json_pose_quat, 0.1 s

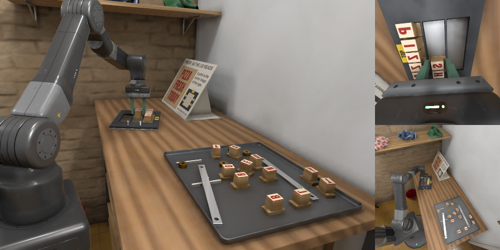R 517 446 39, 0 -1 -100, -87 49 0, 40. Base. Camera 78 -677 365, 51 80 -31, 85 -52 5
{"arm": {"position": [0.517, 0.446, 0.039], "rotation": [0.005, 0.507, -0.862, 0.004], "gripper": 0.040}, "base": [0.000, 0.000, 0.000]}

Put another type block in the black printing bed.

{"arm": {"position": [0.517, 0.446, 0.040]}}
